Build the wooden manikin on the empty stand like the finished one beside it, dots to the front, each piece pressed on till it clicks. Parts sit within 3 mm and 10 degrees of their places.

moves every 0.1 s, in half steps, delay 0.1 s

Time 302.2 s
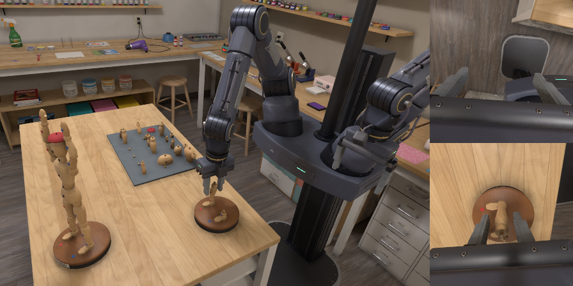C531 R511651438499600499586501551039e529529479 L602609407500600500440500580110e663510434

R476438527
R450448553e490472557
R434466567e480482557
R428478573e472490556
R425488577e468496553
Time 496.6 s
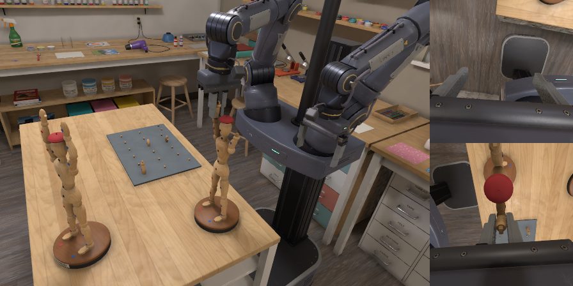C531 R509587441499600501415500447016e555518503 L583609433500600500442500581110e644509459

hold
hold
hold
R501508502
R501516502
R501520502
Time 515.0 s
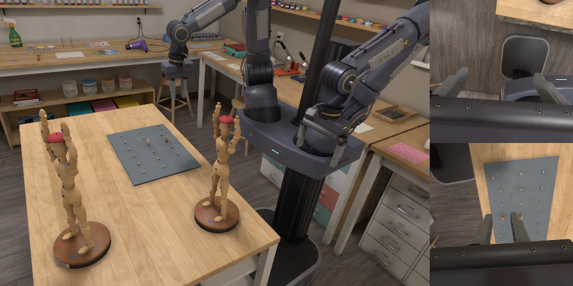C531 R474605512500600500414500448030e537505536 L583609433500600500442500581110e644509459

R461568579
R466570571
R467574566
R471582560
R475588553
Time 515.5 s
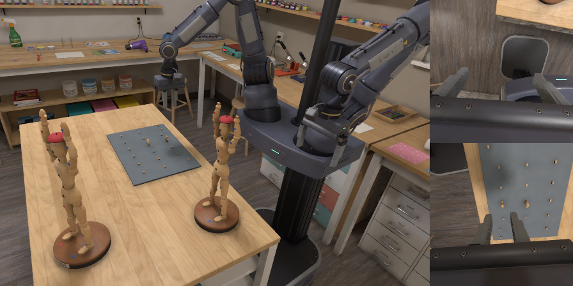C531 R463625532500600500414500448030e521510535 L583609433500600500442500581110e644509459

R483584539
R489576526
R494560513
R498540506
R501520502
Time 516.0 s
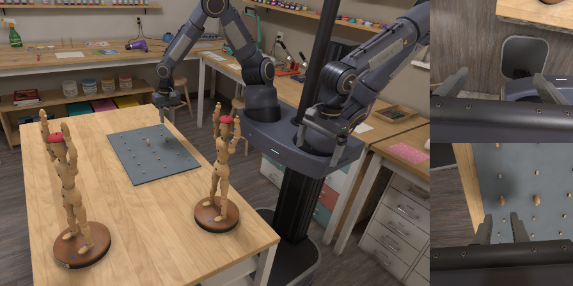C531 R459646540500600501414500448030e503521533 L583609433500600500442500581110e644509459

R502504501
hold
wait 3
R502498501
R502498499
hold
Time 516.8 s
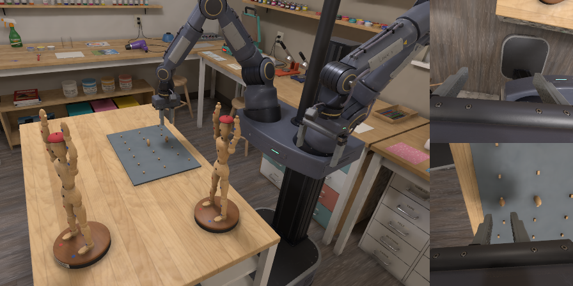C531 R459647539500600500414500448030e501523533 L583609433500600500442500581110e644509459

hold
hold
R502510501
R502524501
R500544500498498499500
R498562499
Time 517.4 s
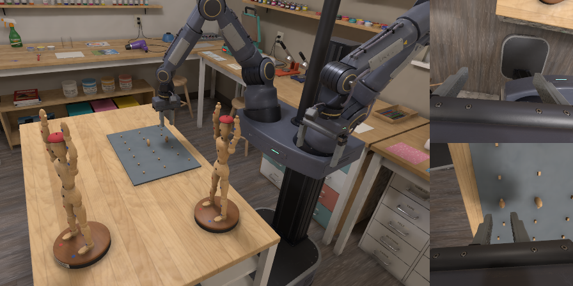C531 R459650539500600501414500448030e499524533 L583609433500600500442500581110e644509459

R499570502
R502568501
R502552501
R502534501
R502514501
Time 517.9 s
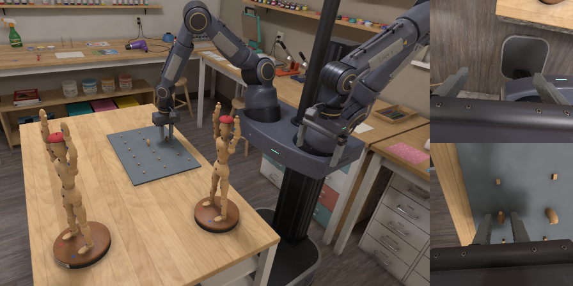C531 R459667539500600500415500448030e488536533 L583609433500600500442500581110e644509459

hold
R502498501
hold
R502498501500500500470
hold
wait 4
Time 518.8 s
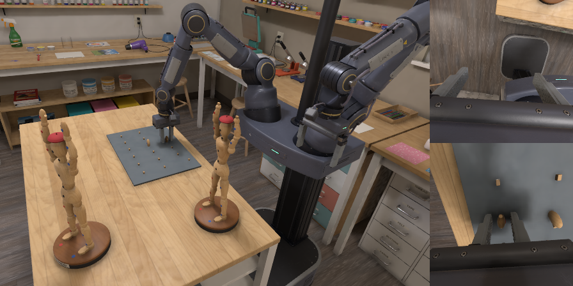C531 R459669539500600500415500448030e487538533 L583609433500600500442500581110e644509459

hold
hold
hold
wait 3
R502488501
R502474501
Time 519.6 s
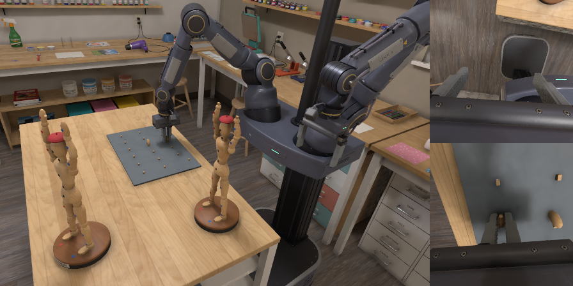C531 R459669539500600500415500448012e487538533 L583609433500600500442500581110e644509459

R502456501
R502438499
R508420488
R515408477
R520406464
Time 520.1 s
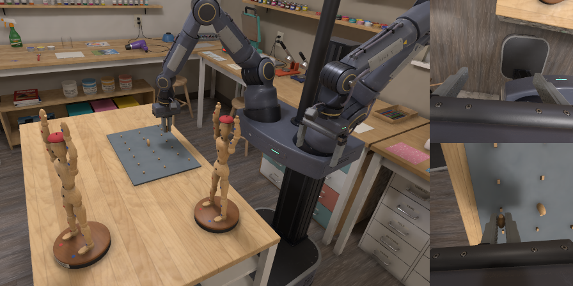C531 R460653537500600500415500448012e496528532 L583609433500600500442500581110e644509459

R525408455
R529414450
R530418444
R532420438
R532424436e571472491
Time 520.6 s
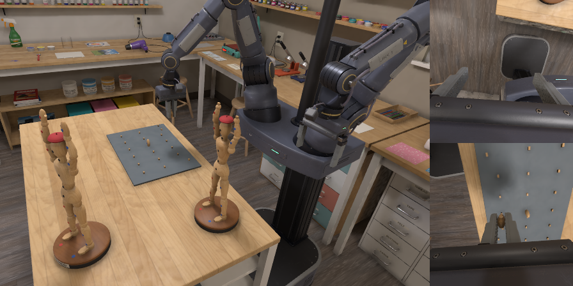C531 R467629523500600500415500448012e517513530 L583609433500600500442500581110e644509459

R535430435
R536430431
R536432431
R537432427
R539436428
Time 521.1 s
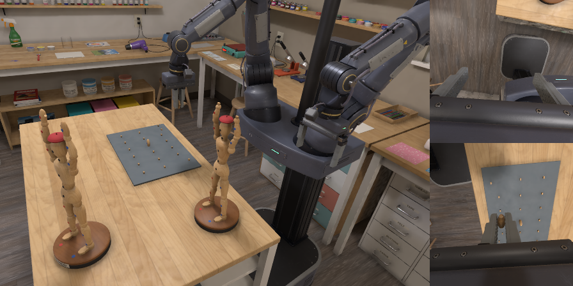C531 R476609504500600500415500448012e535507530 L583609433500600500442500581110e644509459

R539438428
R539440428
R539442428
R540440424500500500500
R540442422
